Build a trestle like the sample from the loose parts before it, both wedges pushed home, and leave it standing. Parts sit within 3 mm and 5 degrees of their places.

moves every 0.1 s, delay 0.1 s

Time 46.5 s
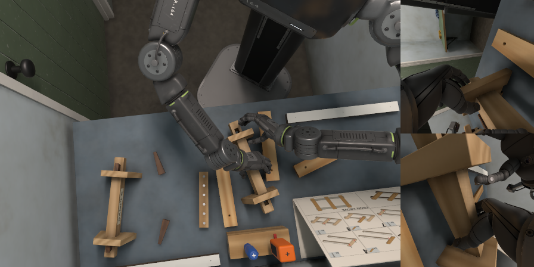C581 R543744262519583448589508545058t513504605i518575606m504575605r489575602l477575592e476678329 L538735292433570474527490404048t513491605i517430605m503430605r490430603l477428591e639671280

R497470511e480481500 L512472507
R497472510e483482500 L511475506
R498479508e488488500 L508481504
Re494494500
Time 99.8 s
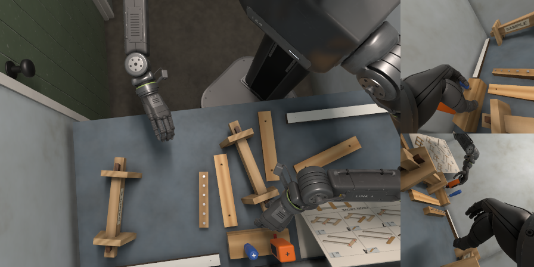C581 R473725291501571429558442442058t513504605i518575606m504575605r489575602l477575592e460685405 L542715233489599492562513578023t512486604i513436605m505463562r492466555l482467550e638674258

L446480528487512504500
L445483529487512504500
L445485530487513504500
L446486530487513505500
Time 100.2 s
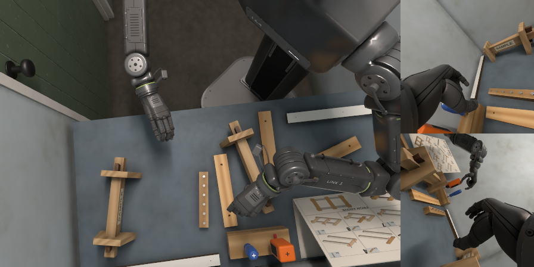C581 R473725291501571429558442442058t513504605i518575606m504575605r489575602l477575592e460685405 L523708241483596479571527565024t512486604i513436605m505463562r492466555l482467550e623688258

L447488529487513505500
L450490528487512505500e455517505
L459492523488511504500
L469495518490509503500
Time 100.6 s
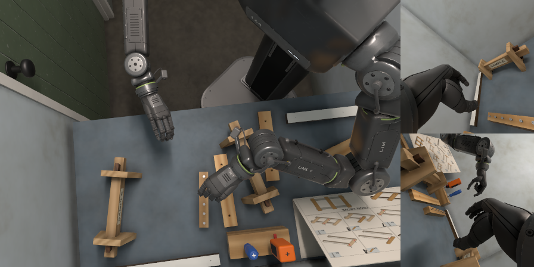C581 R473725291501571429558442442058t513504605i518575606m504575605r489575602l477575592e460685405 L505704250475591468578539549024t512486604i513436605m505463562r492466555l482467550e606697260

L483497511494506502500
hold
L499499502
hold
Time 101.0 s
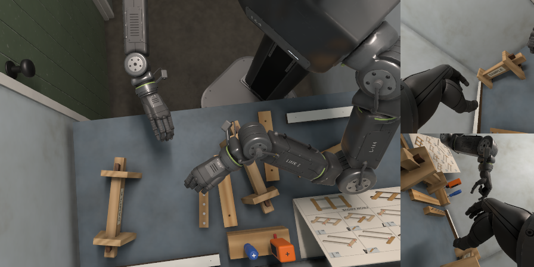C581 R473725291501571429558442442058t513504605i518575606m504575605r489575602l477575592e460685405 L498703254471588463580544541024t512486604i513436605m505463562r492466555l482467550e599699261

hold
hold
hold
hold
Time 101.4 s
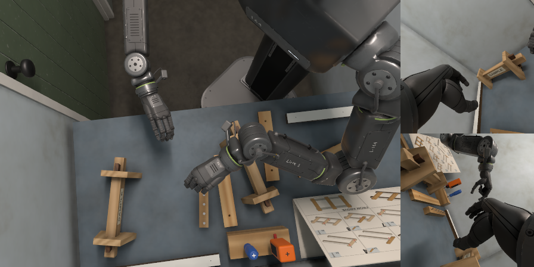C581 R473725291501571429558442442058t513504605i518575606m504575605r489575602l477575592e460685405 L498703254471588463580544541024t512486604i513436605m505463562r492466555l482467550e599699261

hold
hold
hold
hold
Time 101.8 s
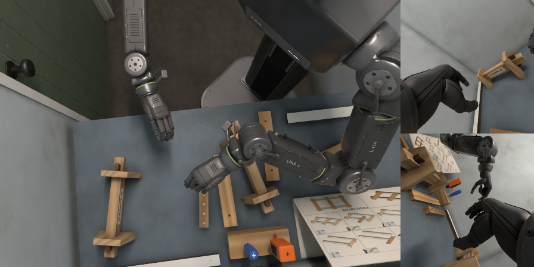C581 R473725291501571429558442442058t513504605i518575606m504575605r489575602l477575592e460685405 L498703254471588463580544541024t512486604i513436605m505463562r492466555l482467550e599699261

done
